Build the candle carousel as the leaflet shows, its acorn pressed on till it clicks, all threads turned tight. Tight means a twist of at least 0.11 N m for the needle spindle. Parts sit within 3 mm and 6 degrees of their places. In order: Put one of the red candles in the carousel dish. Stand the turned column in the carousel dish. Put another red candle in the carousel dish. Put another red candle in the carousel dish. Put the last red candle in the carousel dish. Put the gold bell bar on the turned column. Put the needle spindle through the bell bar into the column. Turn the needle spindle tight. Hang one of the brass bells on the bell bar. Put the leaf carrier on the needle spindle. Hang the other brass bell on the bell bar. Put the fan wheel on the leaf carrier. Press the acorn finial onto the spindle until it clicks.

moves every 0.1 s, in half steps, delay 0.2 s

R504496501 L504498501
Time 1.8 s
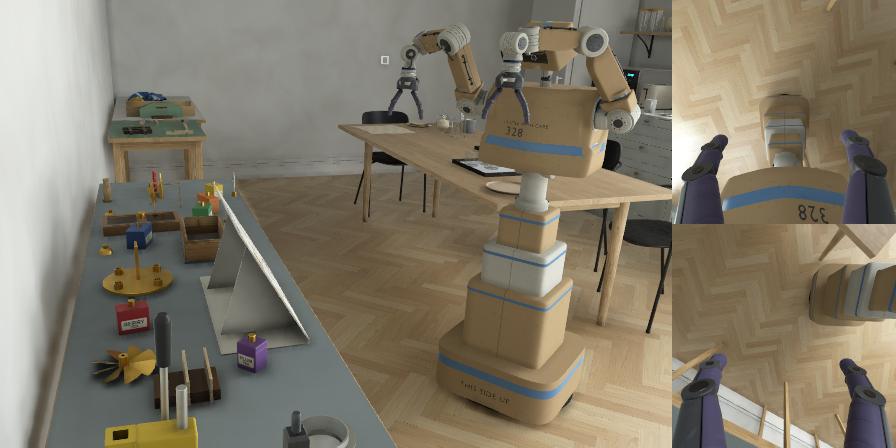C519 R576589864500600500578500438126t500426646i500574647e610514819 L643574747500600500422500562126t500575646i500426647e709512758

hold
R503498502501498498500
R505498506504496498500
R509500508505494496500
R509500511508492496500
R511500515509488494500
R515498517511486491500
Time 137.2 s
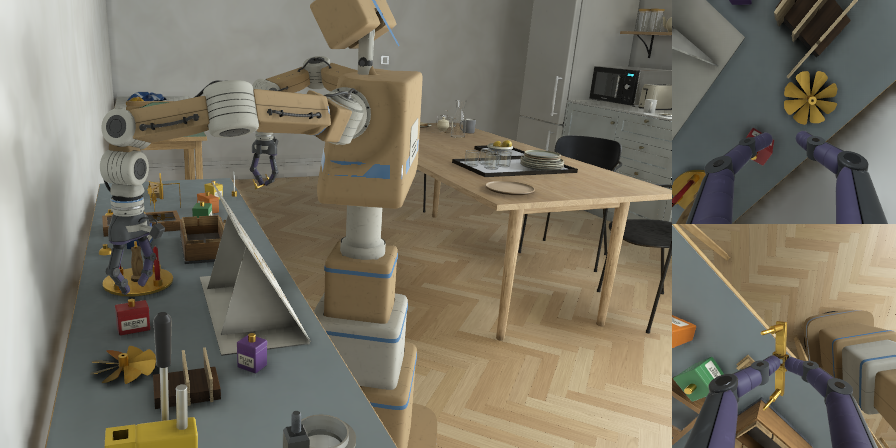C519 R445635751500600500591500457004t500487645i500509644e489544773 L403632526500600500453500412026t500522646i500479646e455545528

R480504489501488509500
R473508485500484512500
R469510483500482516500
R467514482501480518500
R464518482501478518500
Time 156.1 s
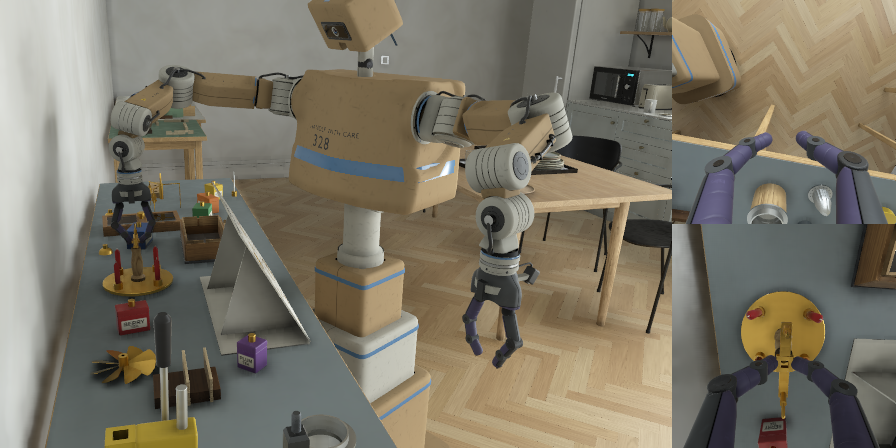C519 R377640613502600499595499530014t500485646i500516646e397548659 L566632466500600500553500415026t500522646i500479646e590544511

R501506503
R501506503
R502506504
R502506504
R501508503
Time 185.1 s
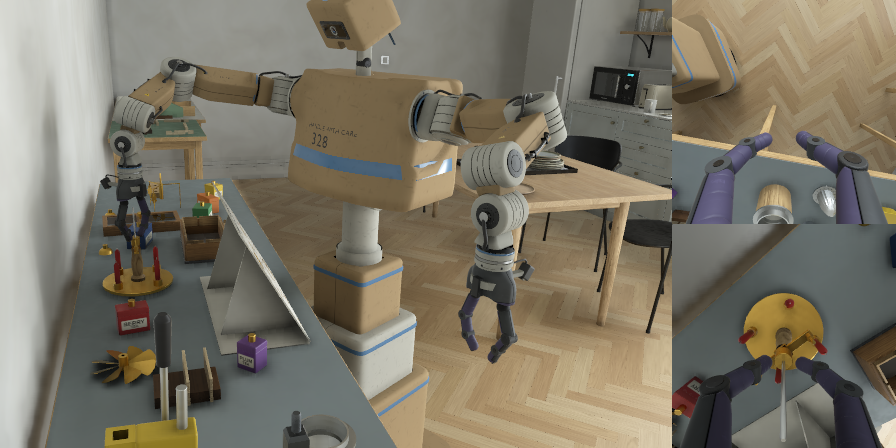C519 R377637613500600500526500597026t500478646i500521646e398543659 L565632469500600500553500415026t500522646i500479646e589544515

R502498504500378500500
R501498503498376499500e502502492
R501504503498378499500
R500510504500384500500t500504500i500496500
R501508503499426502500
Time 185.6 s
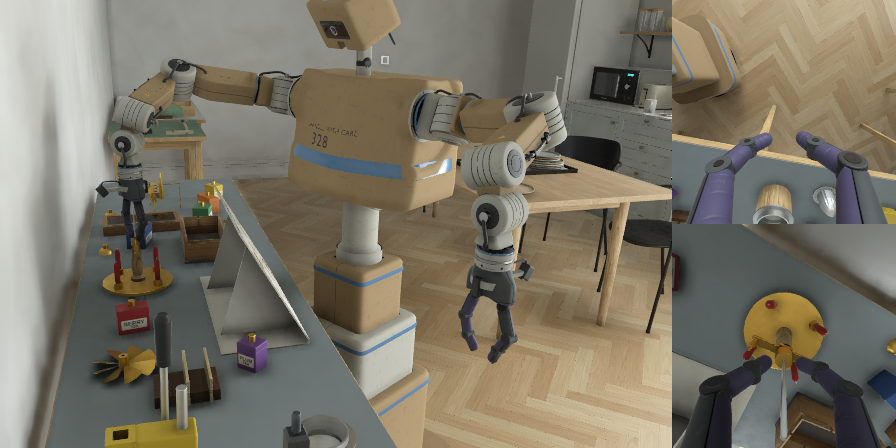C519 R377637613501600500419500558026t500478646i500521646e398543658 L565632469500600500553500415026t500522646i500479646e589544515

Rt500504500i500496500
Rt500504500i500496500
R500496504500500500500t500501500i500499500
Rt500508497i500488496
R501498503t500515493i500477489
Rt500521490i500470485
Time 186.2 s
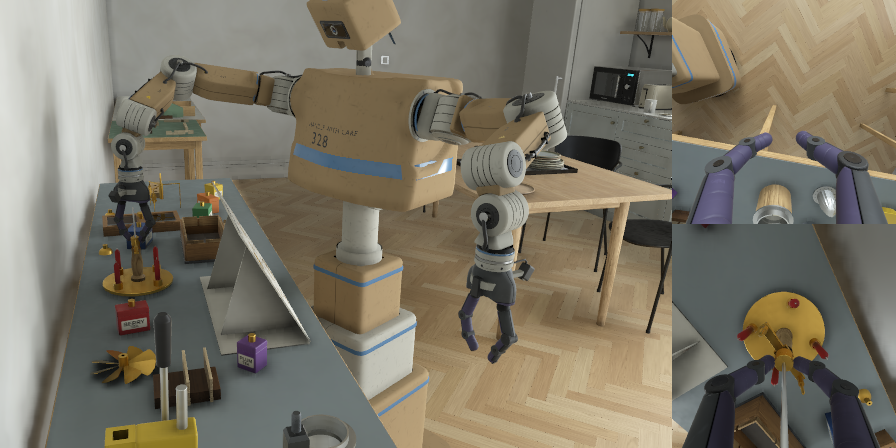C519 R377638614500600500404500528019t500482646i500518647e398542658 L565632469500600500553500415026t500522646i500479646e589544515

Ri500472485
Rt500515494i500479491
Rt500509497i500488496
hold
Ri500487495
R501498503498508499500
R501498503498548499500
R501498503500594500500
R501498503501620498500t500511496i500485494
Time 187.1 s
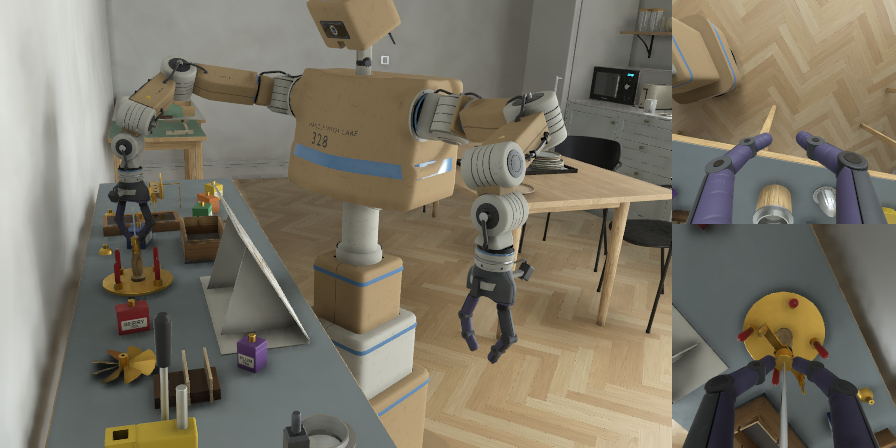C519 R377638613500600500409500540016t500483646i500516646e398543658 L565632469500600500553500415026t500522646i500479646e589544515

R501498503501620498500t500513495i500482493
R501498503500622500500t500515494i500479491
R501498503500622500500t500517493i500476489
R501498503500624500500t500519492i500473487e499512497
R501498503501624498500t500520490i500471484
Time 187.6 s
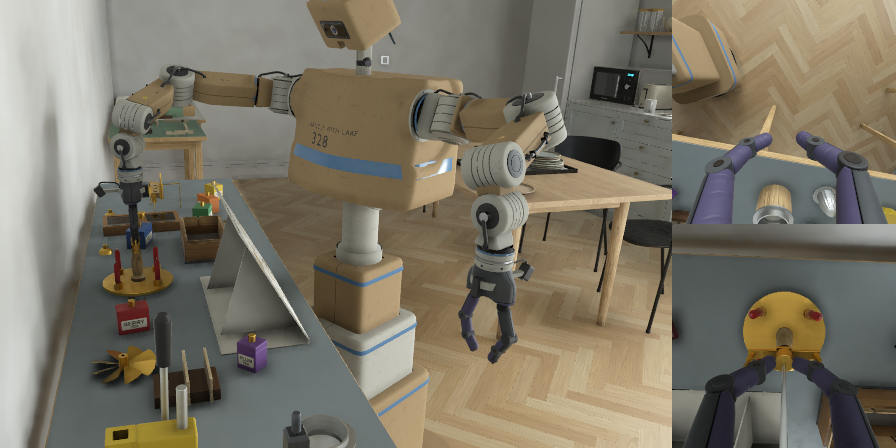C519 R377638613501600500493500600015t500484646i500516646e397548660 L565632469500600500553500415026t500522646i500479646e589544515

R501498503501622498500i500471485e502502492
R501498503500622500500
R500498504502622501500e502498492
R500498504500624500500
R501498503501624498500e503500490
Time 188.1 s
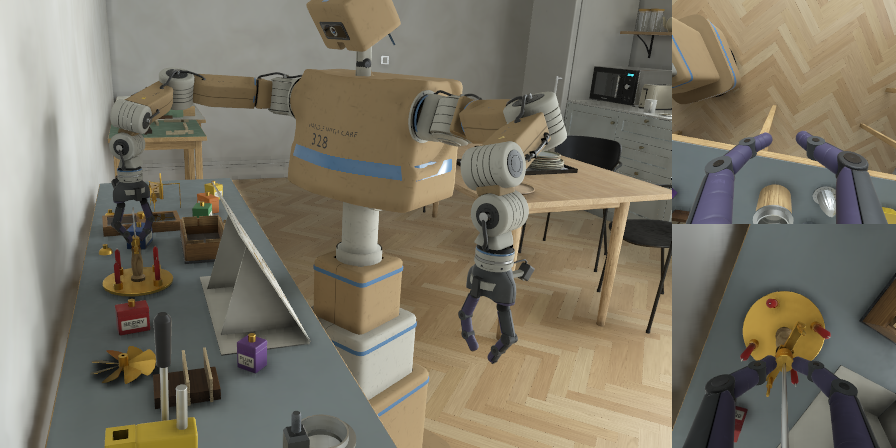C519 R377638613501600499579500561015t500484645i500516646e397549660 L565632469500600500553500415026t500522646i500479646e589544515

R500498504501622498500e503498490
R501498503500622500500
R501498503500622500500e500504496
R501498505500622500500e500498496
R501498503500624500500
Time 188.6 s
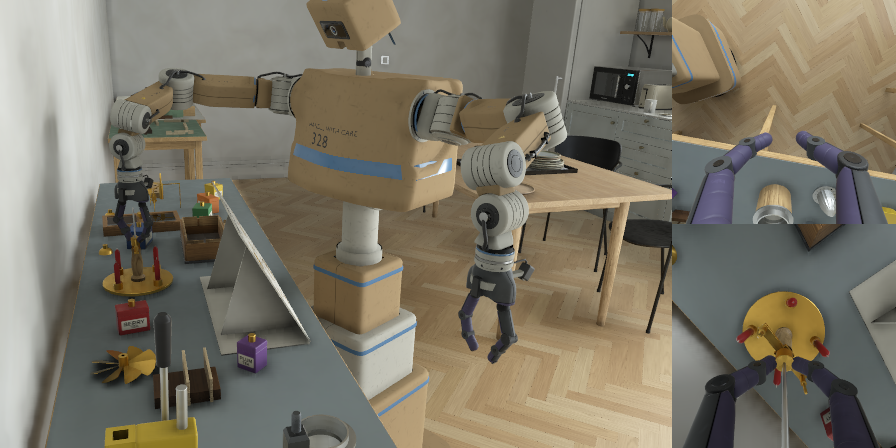C519 R376638613500600499590499456015t500484645i500516646e397550660 L565632469500600500553500415026t500522646i500479646e589544515

R501498503501622498500e500502491
R501498503499620497500e502498492
R501498503500620500500e499498495
R502498504500622500500e500498496
R502498504500624500500
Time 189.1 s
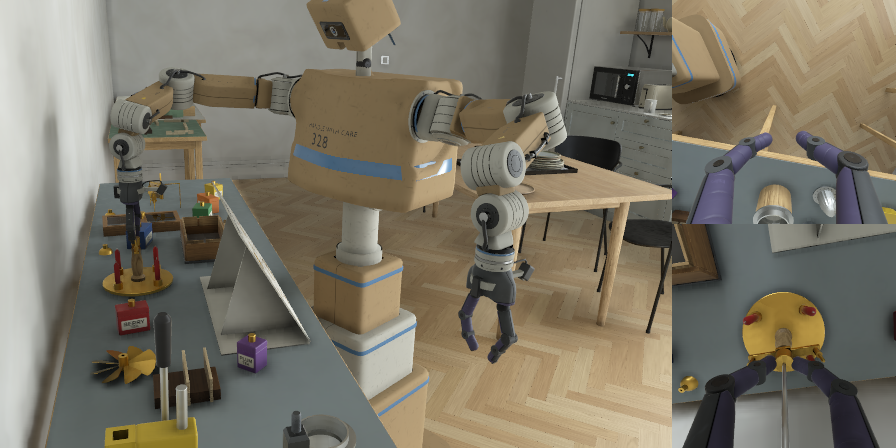C519 R376639613500600499491499400015t500484645i500516646e397549660 L565632469500600500553500415026t500522646i500479646e589544515

R501498503500622500500e499504495
R501498503500622500500
R501498503500612500500t500515494i500477490e502506492
R501498503498574499500t500505498i500492497
R501498503500528500500t500499500i500501500
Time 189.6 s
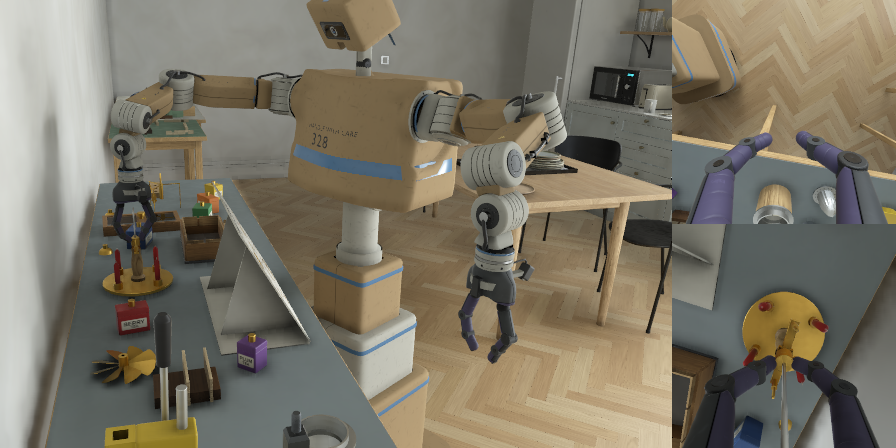C519 R377639613500600500407500462015t500484645i500516646e397550660 L565632469500600500553500415026t500522646i500479646e589544515

Rt500497500i500503500
R501498503500500500500t500497500i500503500
hold
hold
Ri500502500
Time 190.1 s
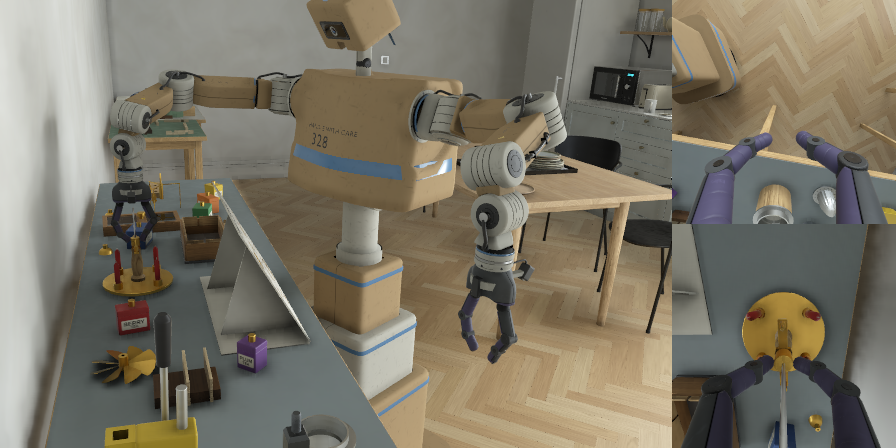C519 R376639613500600500403500474023t500480646i500519646e397550660 L565632469500600500553500415026t500522646i500479646e589544515

R502496504500492500500t500499500
R502490504500450500500i500502500
R501484503498406499500
R501486503498382499500
R501492503500376500500t500499500
R501498503500374500500e507482483
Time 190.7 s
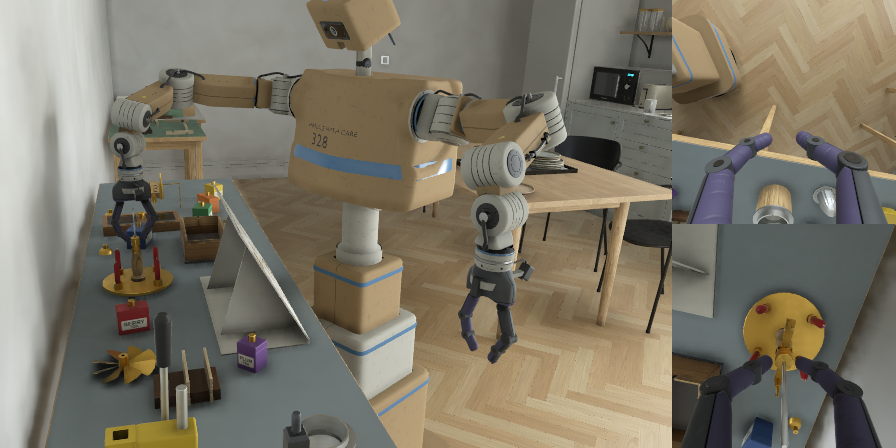C519 R377637613500600500417500444026t500479646i500521646e397549660 L565632469500600500553500415026t500522646i500479646e589544515

R501498503500376500500
R501498503499378502500
R502498504499380502500
R501496503500376500500e502500492
R501498503500376500500
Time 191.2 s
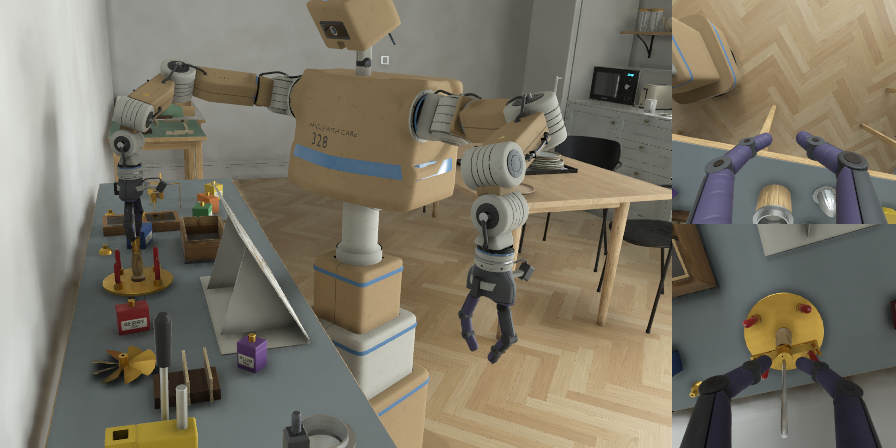C519 R377637613500600500524500403027t500478646i500521646e398543659 L565632469500600500553500415026t500522646i500479646e589544515

R500500504500378500500e501506494
R501498503500378500500
R502498504500378500500e500506496
R501496503497374501500
R500498504498376499500e500506496
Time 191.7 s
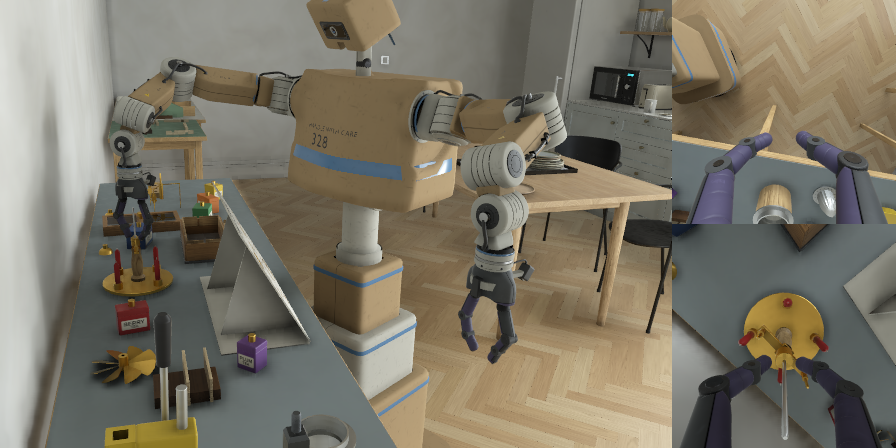C519 R376637613500600500594500467027t500478646i500521646e398543658 L565632469500600500553500415026t500522646i500479646e589544515

R500498504500376500500
R502498504499376502500e502504492
R501498503499378502500e500506496
R501498503499378502500e500508496
R501498503499378502500
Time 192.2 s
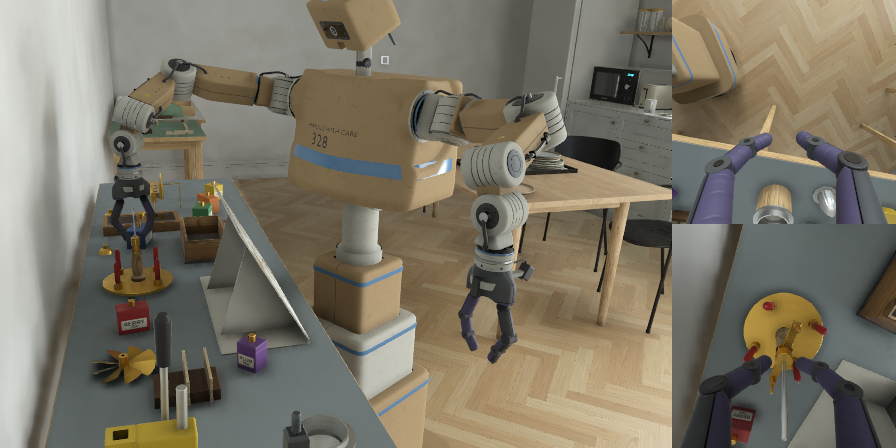C519 R377636613501600500562500578027t500478646i500521646e398543659 L565632469500600500553500415026t500522646i500479646e589544515

R501498503500378500500e501502494
R501498503500376500500
R501498503500376500500e501504494
R501498503498378499500
R501504505498376499500e502504492
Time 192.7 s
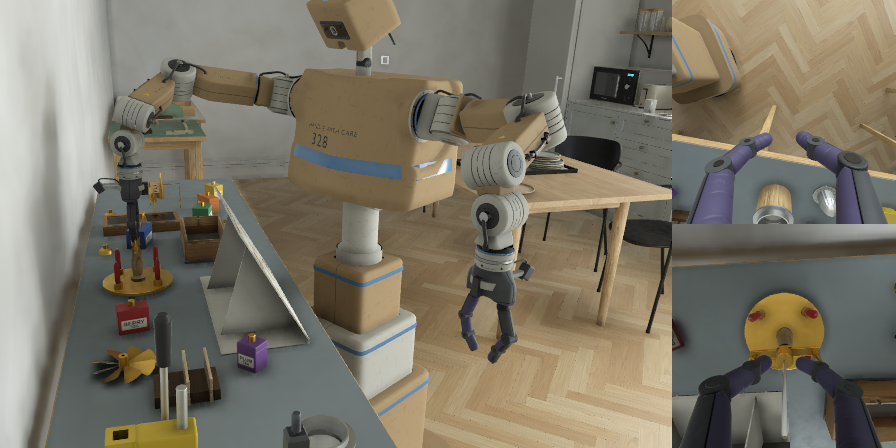C519 R376637613500600500459500591027t500478646i500521646e398543658 L565632469500600500553500415026t500522646i500479646e589544515

R501510503499384502500t500504500i500496500
R501508503499428502500
Rt500504500i500496500
Rt500504500i500496500
R500498504500500500500t500504500i500501500
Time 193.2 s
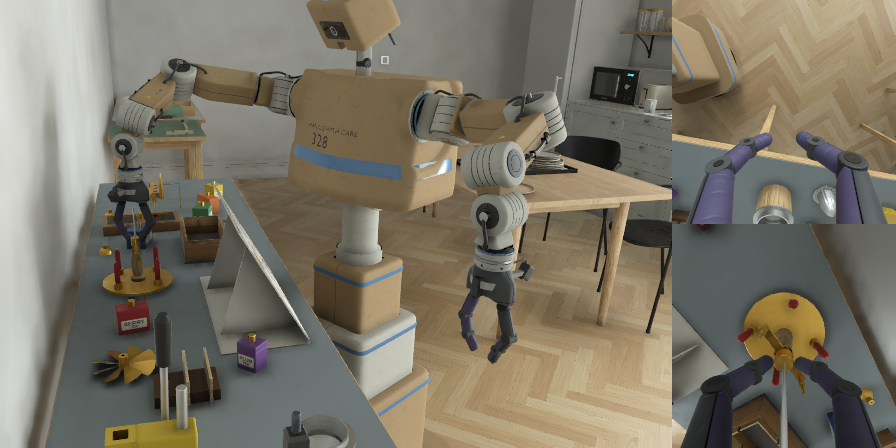C519 R377638613500600500404500528022t500481646i500519646e398543658 L565632469500600500553500415026t500522646i500479646e589544515

Rt500503499i500494498
Rt500511495i500482493
Rt500518491i500472486
Rt500520490i500471485
Rt500521490i500471485
hold
R501496503t500520491
hold
R501496503498508499500
R501496503498548499500
R501498503500594500500
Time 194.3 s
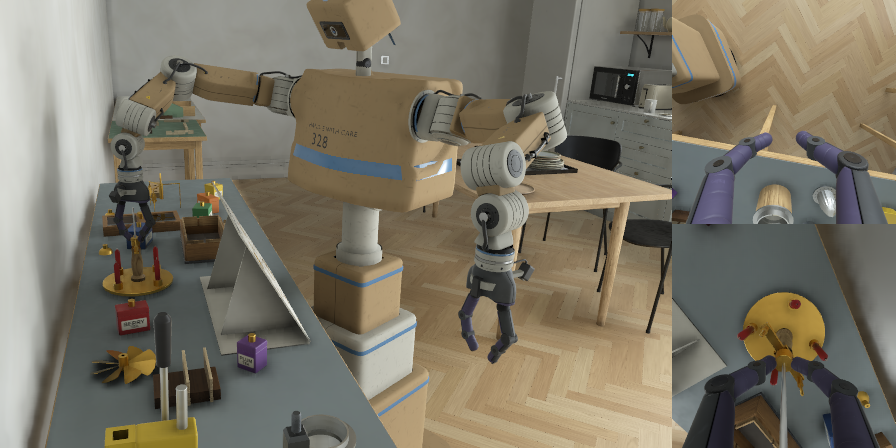C519 R377638613500600500404500526015t500484645i500515645e398543658 L565632469500600500553500415026t500522646i500479646e589544515

R501498503500616500500
R501496503500622500500
R501498503500624500500
R501498503500622500500
R502496504500624500500e499514497
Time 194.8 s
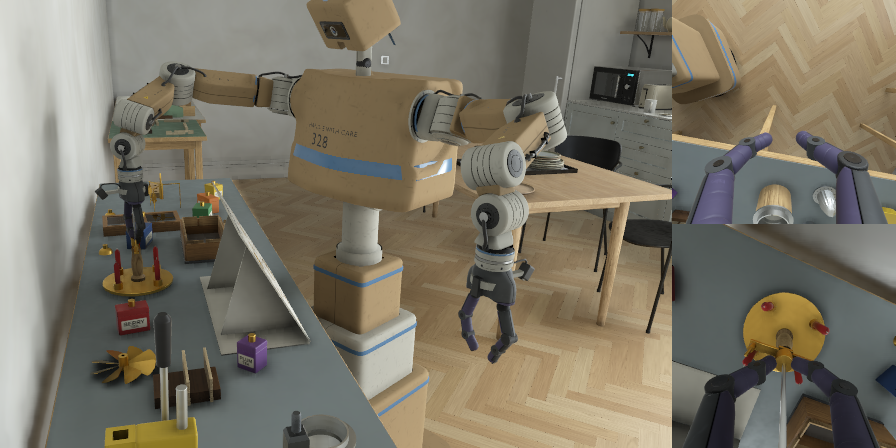C519 R377638613500600499449501586015t500484645i500515645e397546659 L565632469500600500553500415026t500522646i500479646e589544515

R501498503501622498500e500506491
R501498503501624498500e501500489
R501496503500624500500e499500495
R501498503500622500500e501502494
R501498503500622500500e502502492
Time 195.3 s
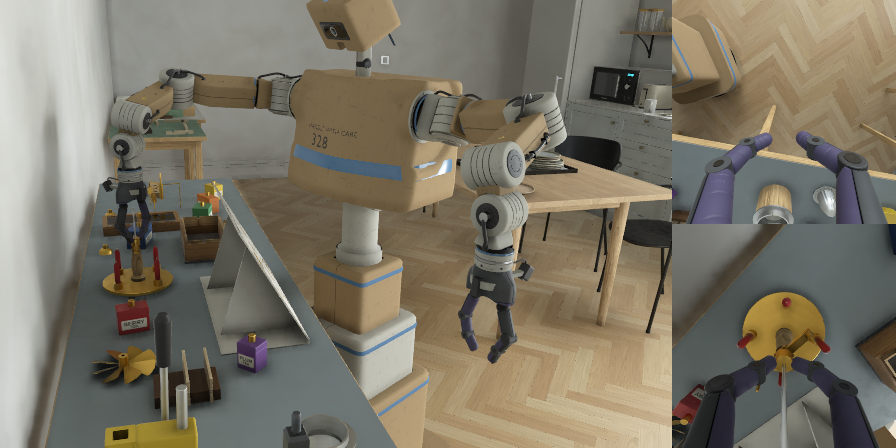C519 R377638613500600500563500577015t500484645i500515645e397549660 L565632469500600500553500415026t500522646i500479646e589544515

R501496503500624500500e501504494
R501498503500622500500e502498492
R502498504500624500500
R501496503500622500500e502500492
R501498503499624497500e502500492
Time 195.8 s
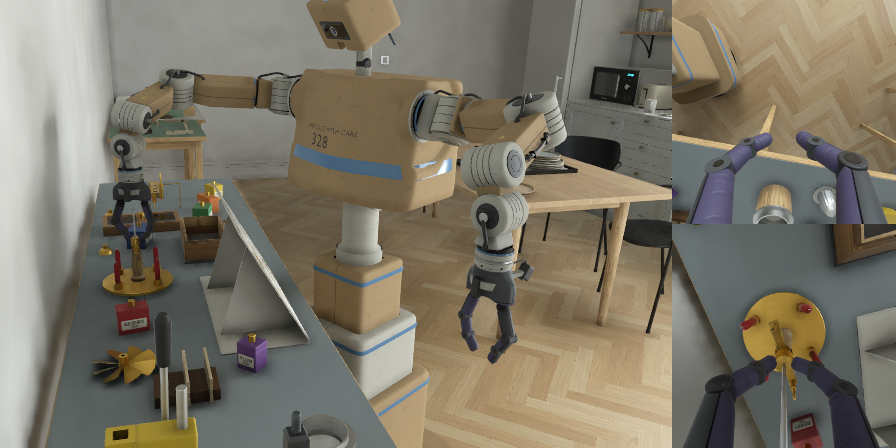C519 R377638613500600500598500478015t500484645i500515646e397549660 L565632469500600500553500415026t500522646i500479646e589544515

R501498503500624500500
R501498503500626500500e502500492
R501498503500622500500e503492490
R501498503498624499500
R501498503498626499500e502502497
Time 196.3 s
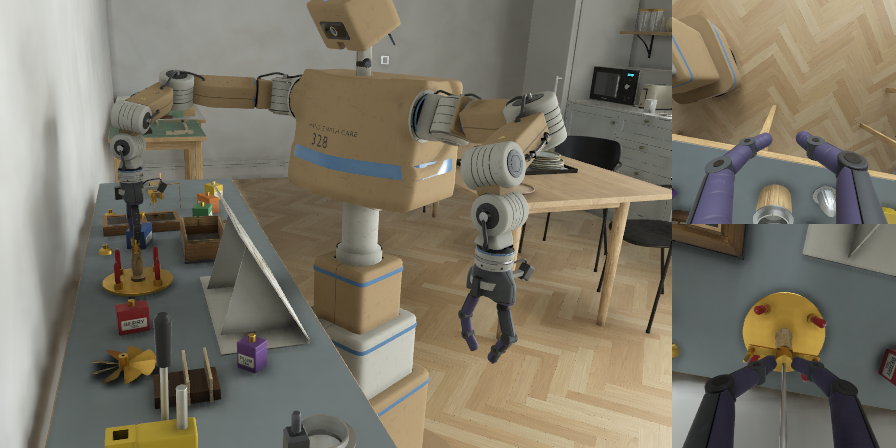C519 R377639613500600500524500403015t500484645i500515645e397549659 L565632469500600500553500415026t500522646i500479646e589544515

R501498503500624500500
R501498503501622498500e500502491
R501498503498622499500
R501498503500616500500t500516493i500478490
R501498503500574500500t500505498i500492497
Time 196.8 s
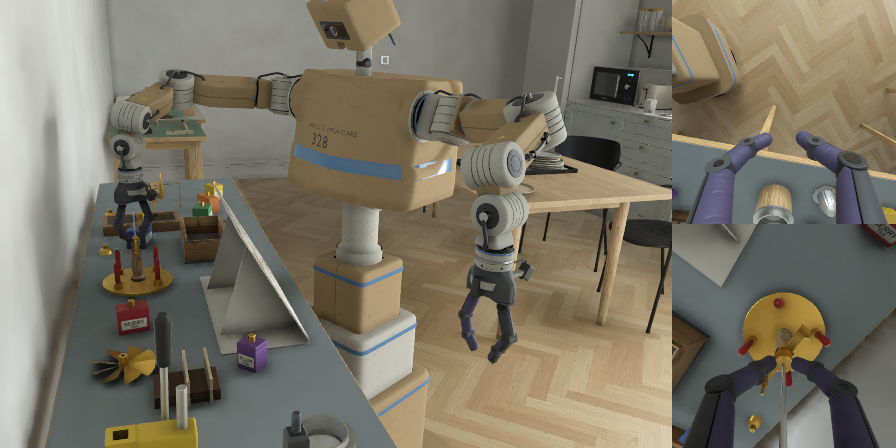C519 R377639613500600500431500427015t500484645i500515645e397550659 L565632469500600500553500415026t500522646i500479646e589544515

R501498503500528500500t500499500i500501500
Rt500497500i500503500
Ri500503500
hold
R501496505500492500500
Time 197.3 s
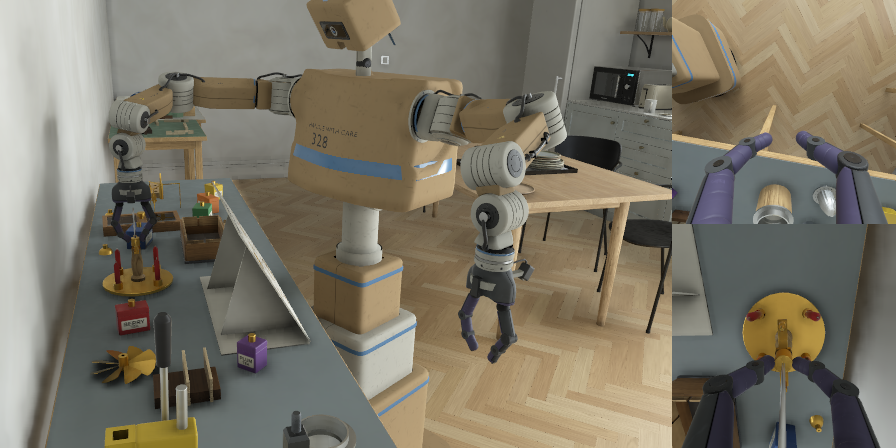C519 R376639613500600500403500475020t500481646i500518646e397552660 L565632469500600500553500415026t500522646i500479646e589544515

R501490505500450500500
R502484504500406500500t500499500i500501500e501474494
R501486503500382500500i500502501e502470492
R501492503500376500500t500498501e503476490
R501496503500378500500e505480491
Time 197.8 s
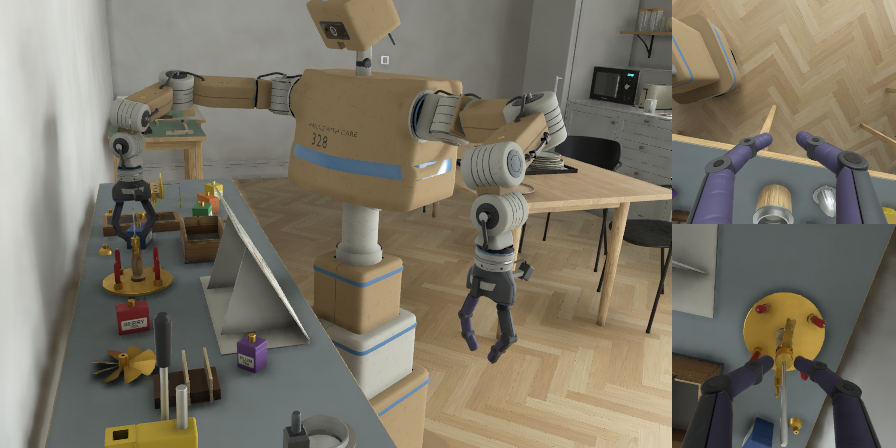C519 R377637613500600500424500435023t500480645i500519646e397547660 L565632469500600500553500415026t500522646i500479646e589544515

R501498503498378499500i500501500
R502498504500374500500
R501496503500376500500
R501498503500378500500e500500496
R501498503498378499500
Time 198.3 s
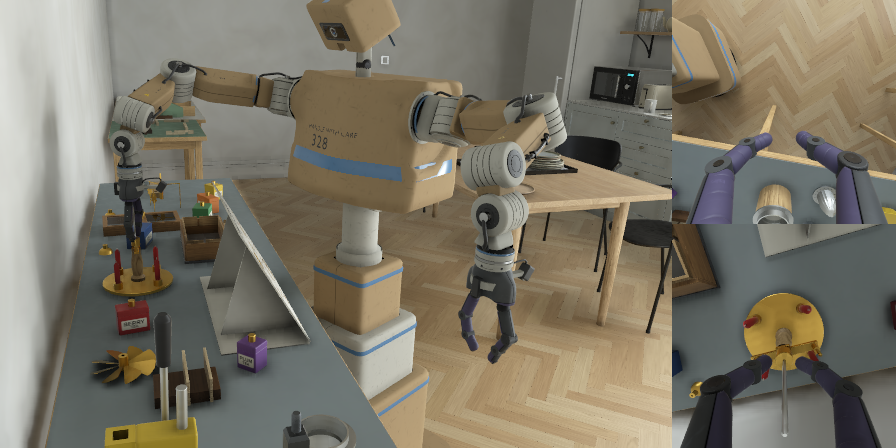C519 R377636613500600500524500403026t500478646i500521647e398543658 L565632469500600500553500415026t500522646i500479646e589545515

R500498504500378500500e500504496
R500498504499378502500e500508496
R501498503499376502500
R502500504500378500500e501502494
R501498503500374500500e500504496
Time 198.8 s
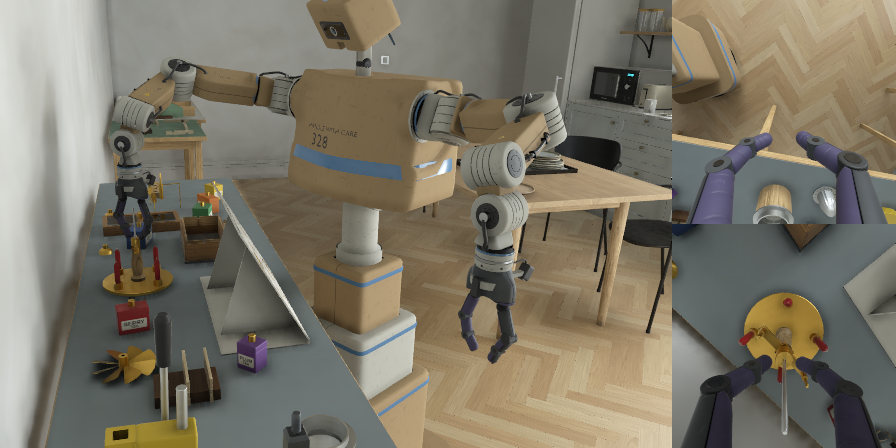C519 R376636613500600500597500477026t500478646i500521646e398543659 L565632469500600500553500415026t500522646i500479646e589544515

R501498503500376500500
R501498503500378500500e501502494
R501496503499376502500e500508496
R500498504497378501500
R500498504500378500500e502502492
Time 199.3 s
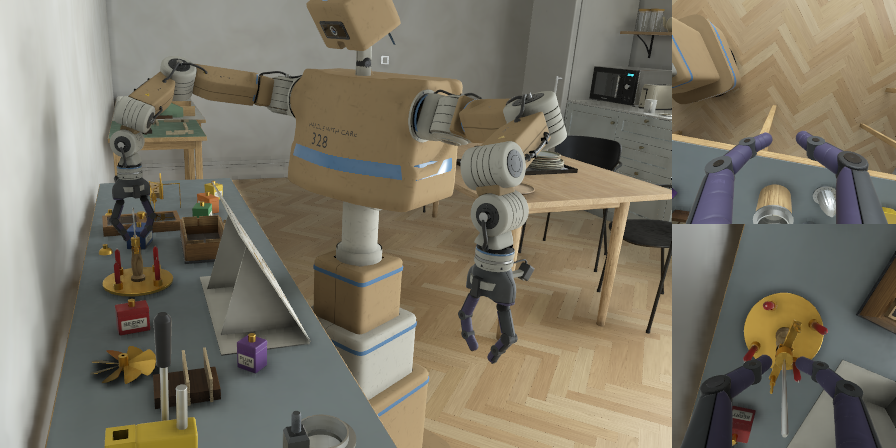C519 R377636613500600500563500578026t500478646i500521646e398543659 L565632469500600500553500415026t500522646i500479646e589544515

R502498504500378500500e502504492
R502498504500378500500e500506496
R501498503498376499500
R501500503500378500500
R501504503499376502500
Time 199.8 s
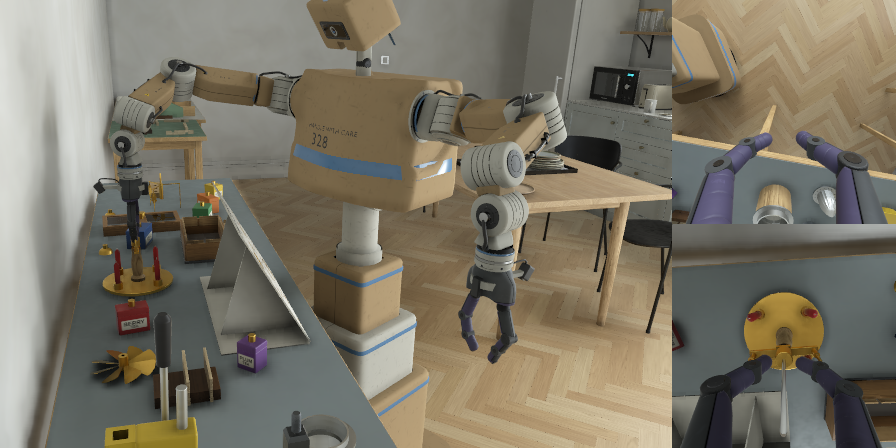C519 R377636613500600500469500595026t500478646i500521646e398543659 L565632469500600500553500415026t500522646i500479646e589544515

R501508503497386501500t500506500i500495500
R501506503498426499500
Rt500506500
Rt500501500i500499500
Rt500509496i500488495
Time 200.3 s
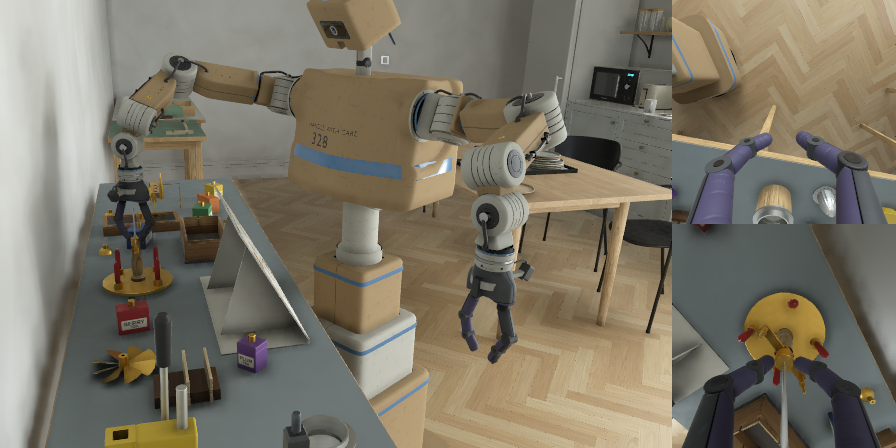C519 R377638613500600500404501528020t500482646i500518647e399541657 L565632469500600500553500415026t500522646i500479646e589544515

Rt500516492i500477489
Rt500522489i500469484
hold
hold
R501498503500548500500
R501498503500598500500
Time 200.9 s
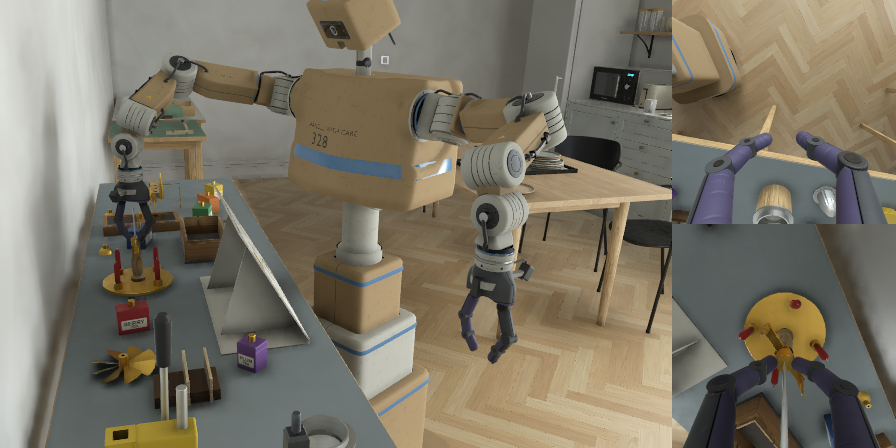C519 R377638613501600500404501526015t500485646i500516646e399541657 L565632469500600500553500415026t500522646i500479646e589544515

R500498504500618500500
R500498504500622500500
R500498504500622500500
R501498503500620500500
R500498504500622500500
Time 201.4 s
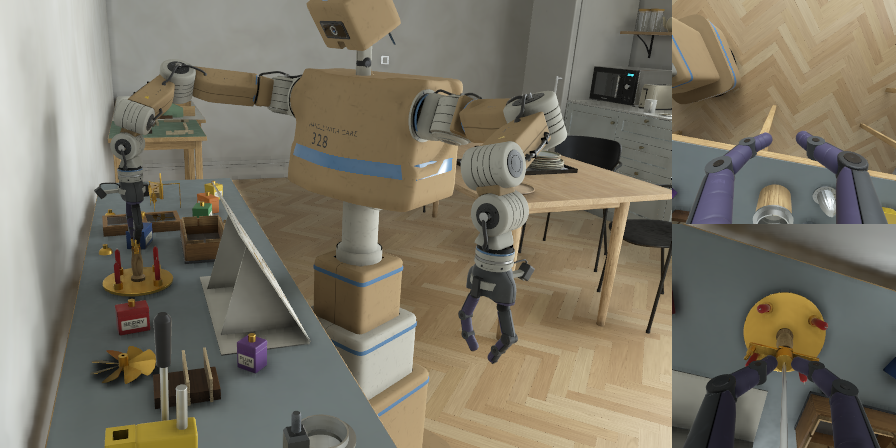C519 R377638613500600499459501591015t500485646i500516646e398545659 L565632469500600500553500415026t500522646i500479646e589544515

R500498504500624500500
R500498504500624500500e500512496
R501498503501622498500e502500488
R501498503501622498500
R501498503500624500500e503500490
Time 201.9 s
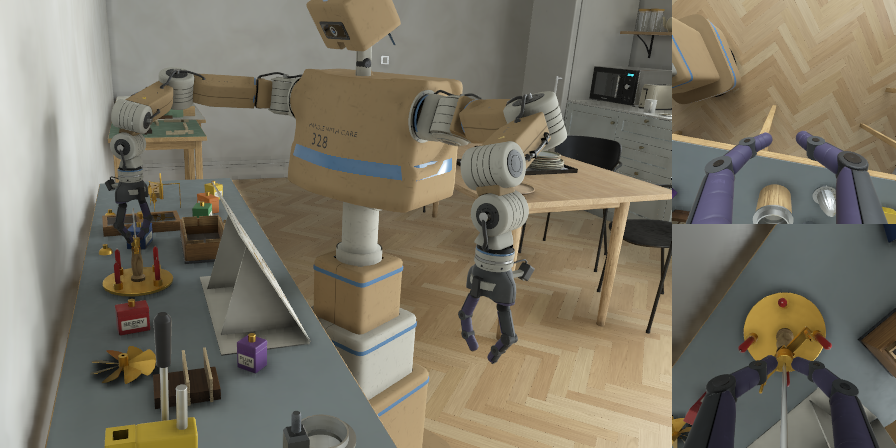C519 R377638613500600499562501578015t500485645i500516645e397549660 L565632469500600500553500415026t500522646i500479646e589544515

R500498504500622500500
R501498505500622500500e500502496
R501498505500622500500e501494494
R501498503500622500500
R501498503498622499500e501500494
